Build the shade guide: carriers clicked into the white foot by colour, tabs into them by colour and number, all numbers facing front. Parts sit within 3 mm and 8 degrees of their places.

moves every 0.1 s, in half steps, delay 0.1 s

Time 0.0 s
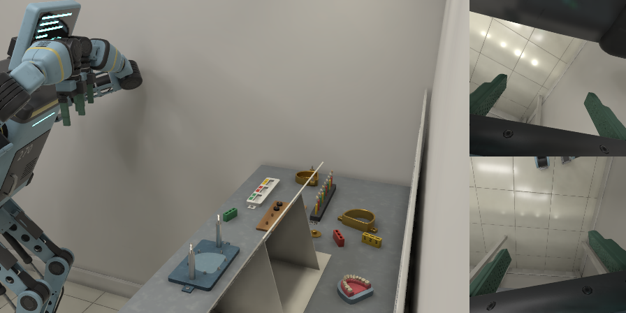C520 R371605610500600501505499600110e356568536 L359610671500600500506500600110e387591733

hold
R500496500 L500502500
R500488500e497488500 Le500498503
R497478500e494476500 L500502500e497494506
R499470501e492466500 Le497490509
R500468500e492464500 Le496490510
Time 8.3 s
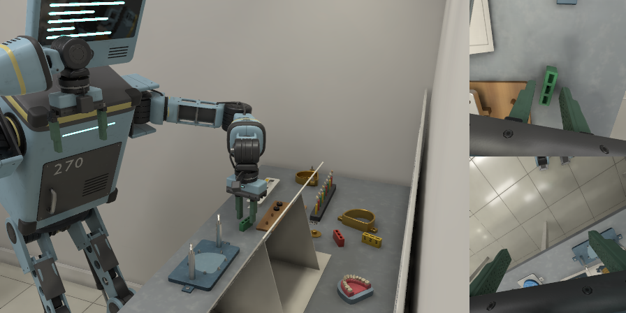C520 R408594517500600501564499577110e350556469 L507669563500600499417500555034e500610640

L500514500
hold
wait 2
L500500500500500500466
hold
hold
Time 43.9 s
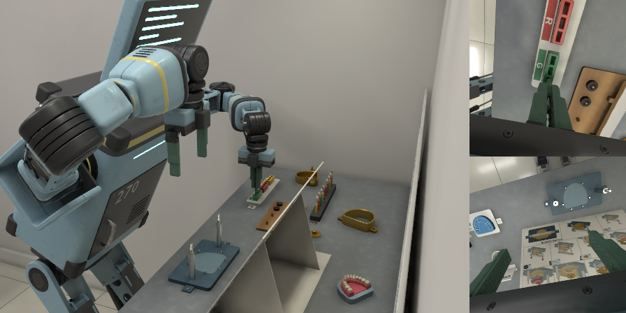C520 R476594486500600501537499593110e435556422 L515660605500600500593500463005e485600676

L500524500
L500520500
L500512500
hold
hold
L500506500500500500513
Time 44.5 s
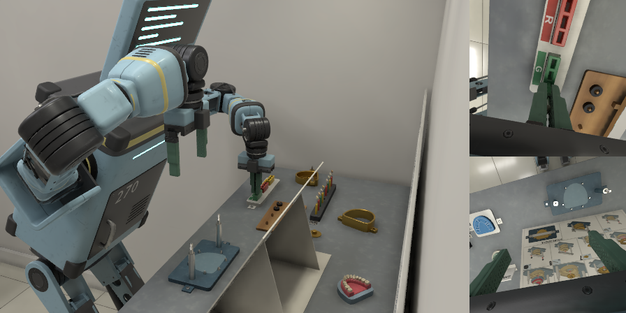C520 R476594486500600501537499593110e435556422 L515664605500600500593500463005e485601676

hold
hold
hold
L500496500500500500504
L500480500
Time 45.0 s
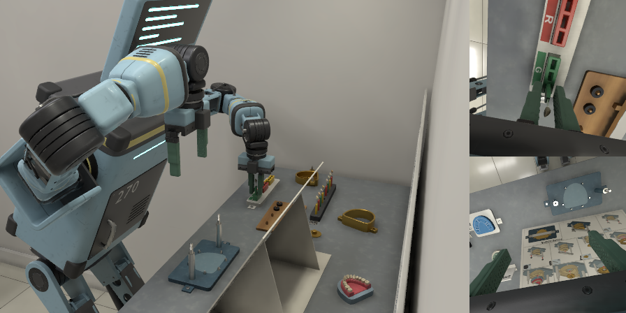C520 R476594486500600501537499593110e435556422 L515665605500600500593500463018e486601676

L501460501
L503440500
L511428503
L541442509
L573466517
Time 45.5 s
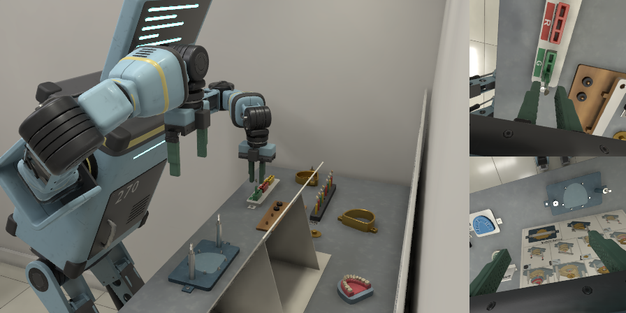C520 R476594486500600501537499593110e435556422 L517653605501600500593499463022e485599676

L594488523
L604496525e536510479
L605500526e540508475
L608500526
L608502526
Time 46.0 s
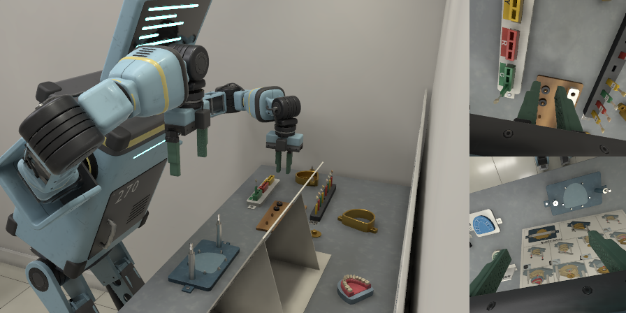C520 R476594486500600501537499593110e435556422 L544648611500600500593500463022e496602670

L608500526
L608502526501498499500
L604506525
L585526521501500499500
L563548516
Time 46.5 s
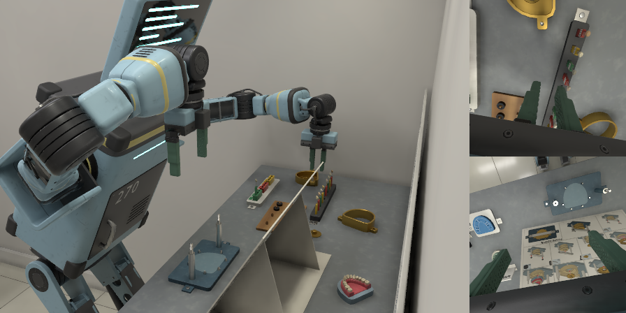C520 R476594486500600501537499593110e435556422 L572649618500600500593500463022e508605658

L533568509
L513574504
L501562501
L500540500
L500518500
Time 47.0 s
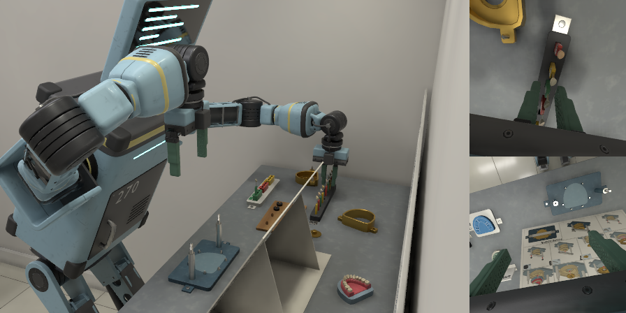C520 R476594486500600501537499593110e435556422 L578664619500600500593500463022e510610656

L500506500
hold
hold
L500500500500500500478
hold
hold
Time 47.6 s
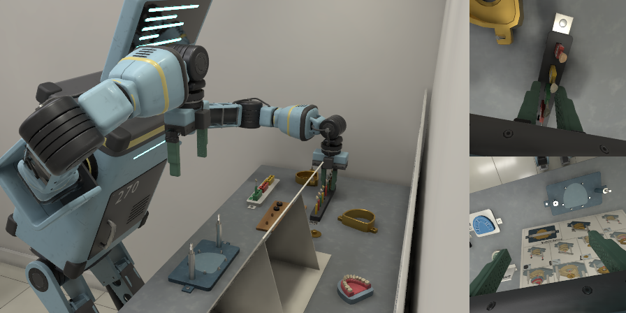C520 R476594486500600501537499593110e435556422 L578666619500600500593500463011e510611656

hold
hold
hold
L500490500
L500472500
L499452501
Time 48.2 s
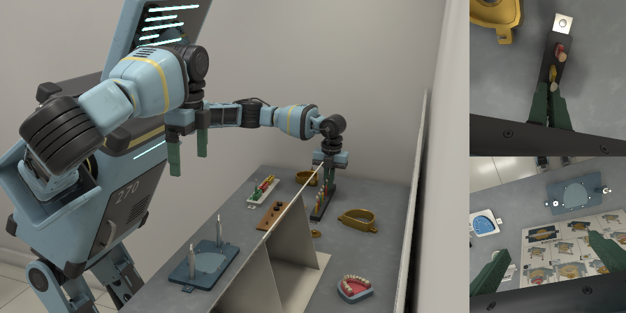C520 R476594486500600501537499593110e435556422 L578665619500600500593500463005e510610656

L496440499e500476503
L477444495
L447458491
L418474488
L402486484
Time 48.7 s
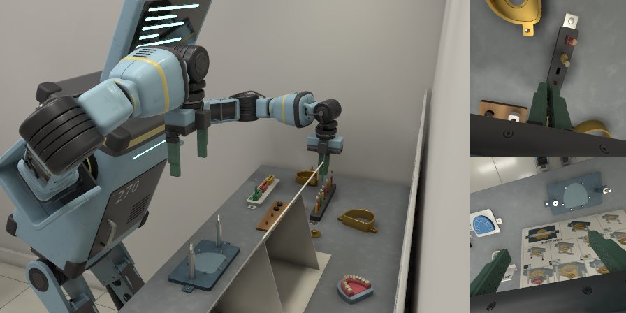C520 R476594486500600501537499593110e435556422 L568651618501600501593499463005e504605662

L393496481
L392500483
L392502483
L393502481
L393502481
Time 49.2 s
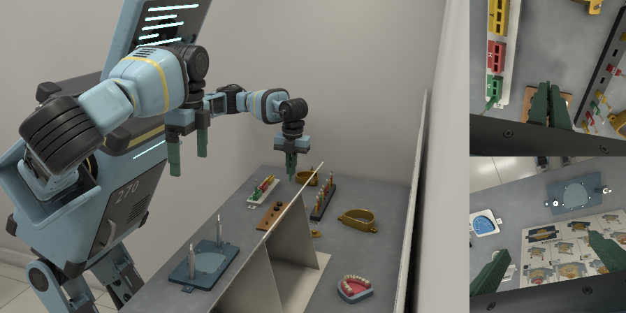C520 R476594486500600501537499593110e435556422 L542651614501600501593499463005e493602671

L393504481
L408510484
L432518487
L457524492
L482526496
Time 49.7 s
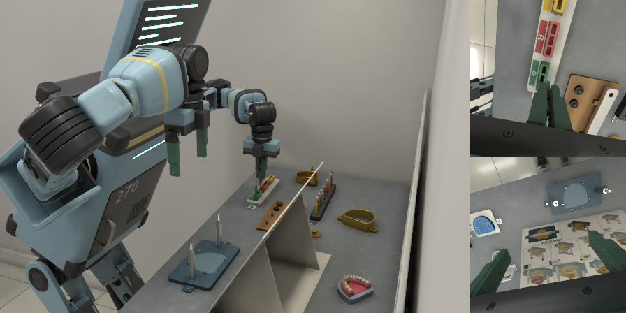C520 R476594486500600501537499593110e435556422 L518654610500600500593500463005e481597678

L496522499
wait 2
L500500500
hold
L500506500
L500514500
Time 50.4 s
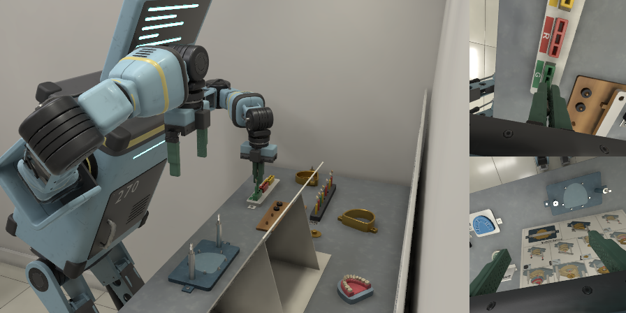C520 R476594486500600501537499593110e435556422 L517657609500600500593500463005e481598678

L500520500
L500524500
L500524500
L500522500
L501516501
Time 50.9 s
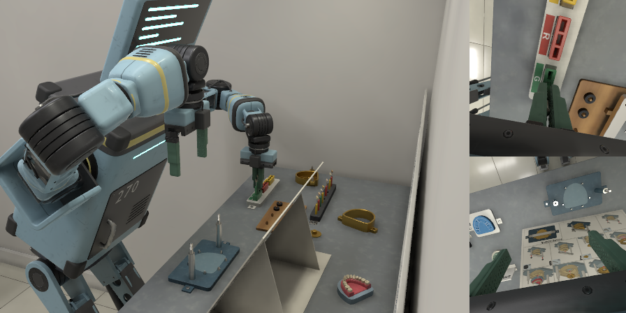C520 R476594486500600501537499593110e435556422 L517662609500600500593500463005e482598677

hold
L500502500
hold
hold
hold
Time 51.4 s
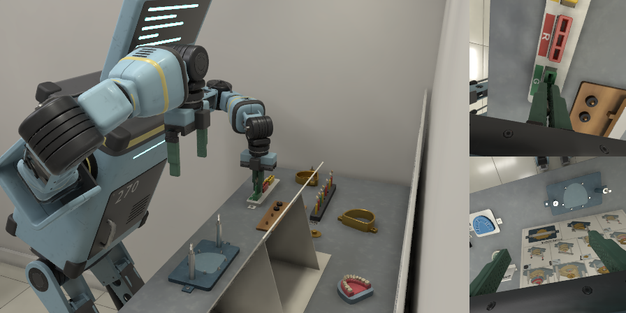C520 R476594486500600501537499593110e435556422 L517664609500600500593500463005e482598677

hold
hold
L500502500500502500513
hold
hold
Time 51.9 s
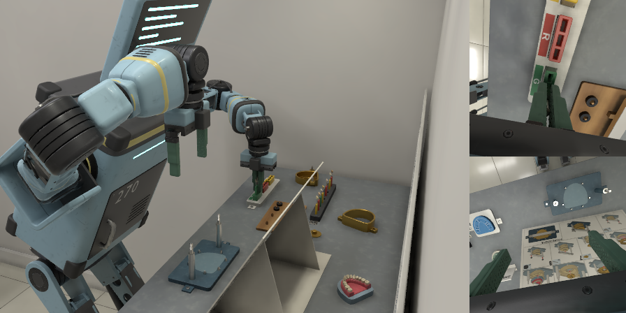C520 R476594486500600501537499593110e435556422 L517664609500600500593500462017e482599677

hold
L500500500500500500504
L500486500
L500466500
L503444500
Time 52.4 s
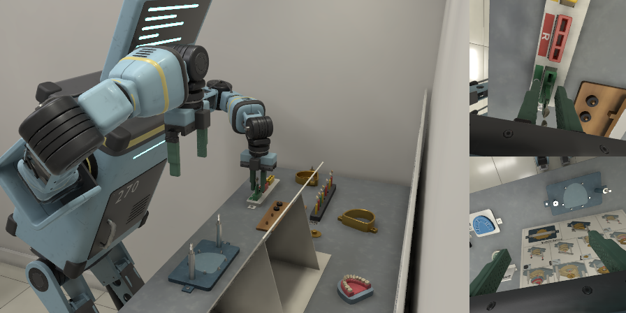C520 R476594486500600501537499593110e435556422 L517662609500600500593500462022e482598678

L507430498
L531438488
L563460477
L590482470
L601496467500498500500e577520452
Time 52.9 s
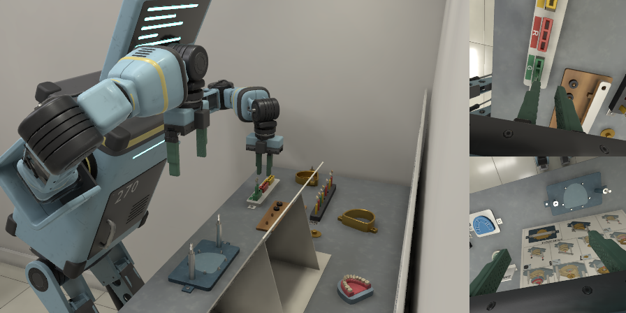C520 R476594486500600501537499593110e435556422 L527648606500600500593500462022e492601672

L604500464e575516445
L605498465
L604502464
L605504465
L590520470
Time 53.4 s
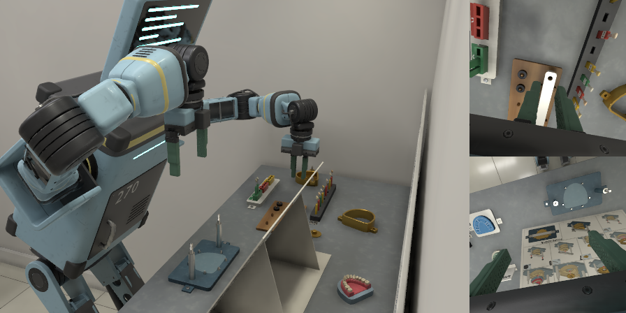C520 R476594486500600501537500593110e435556422 L555648597500600500593500463022e511606656

L569542477
L541564489
L517578497
L504568501
L500548500
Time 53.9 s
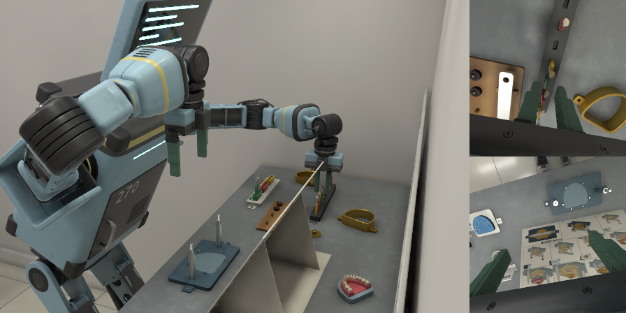C520 R476594486500600501537499593110e435556422 L568662592500600500593500463022e515612649

L500526500
hold
hold
hold
L500500500500500500478
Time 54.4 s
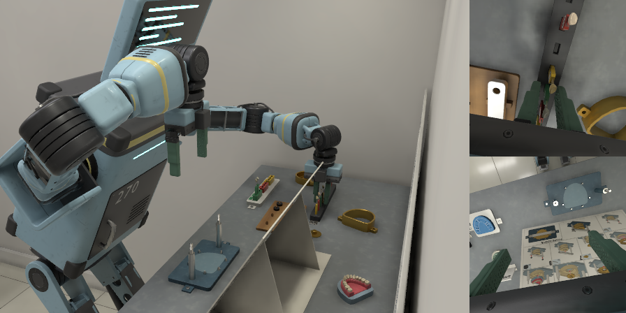C520 R476594486500600501537499593110e435556422 L568667592500600500593500463022e515613649

hold
hold
hold
L500494500
L500476500
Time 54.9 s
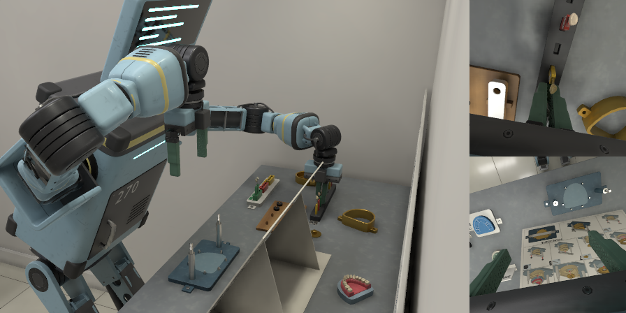C520 R476594486500600501537499593110e435556422 L568666592500600500593500463005e515613649

L500456500
L496442502
L483440506e496474510
L454452519e477472536
L424468533
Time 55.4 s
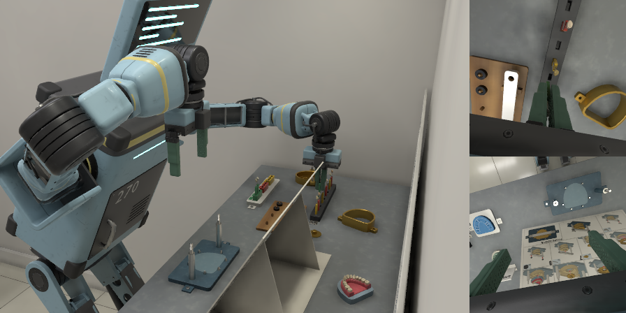C520 R476594486500600501537499593110e435556422 L565654593501600500593499463005e514609650

L405486542
L398494543
L398500543
L398502543
L398504543
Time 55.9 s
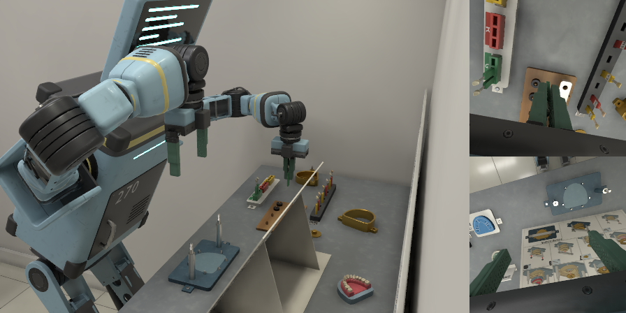C520 R476594486500600501537499593110e435556422 L539651605501600500593499463005e499604667

L402508542
L422514533
L448520522
L476526510
L494526503
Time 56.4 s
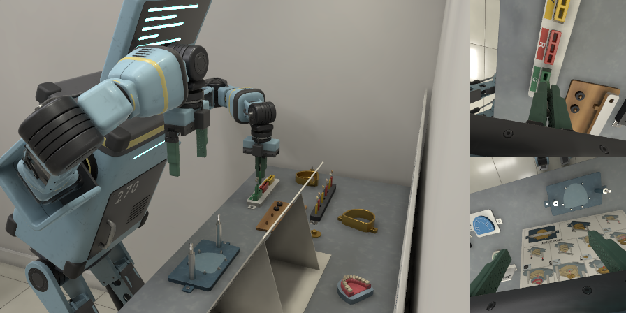C520 R476594486500600501537499593110e435556422 L519655613500600500593500463005e478596679

hold
L500504500
hold
hold
L501508501
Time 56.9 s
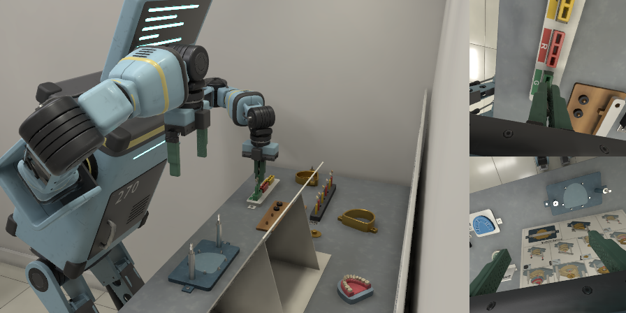C520 R476594486500600501537499593110e435556422 L519657613500600500593500463005e478597679

L500518503
L499524501
L500526500
L500524500
L500522500
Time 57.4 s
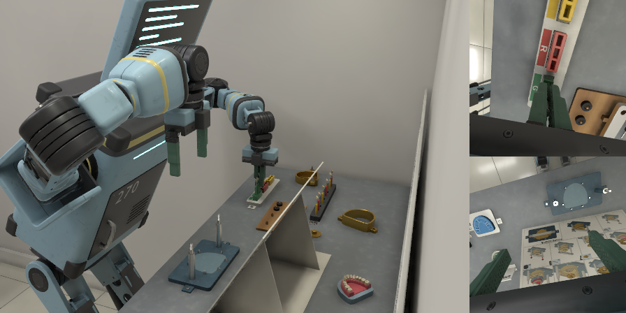C520 R476594486500600501537499593110e435556422 L519663613500600500593500463005e479597679

hold
L500504500
hold
hold
hold
hold
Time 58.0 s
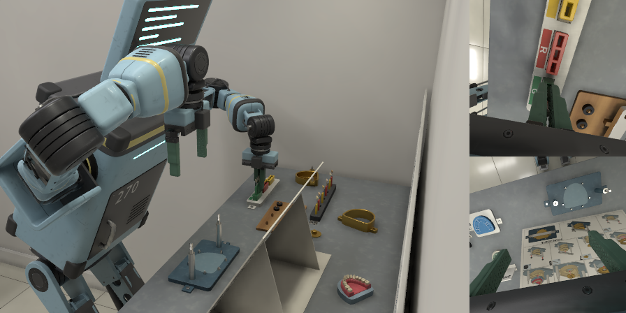C520 R476594486500600501537499593110e435556422 L519664613500600500593500463005e479597679

L500502500500500500513
hold
hold
hold
L500490500500500500504
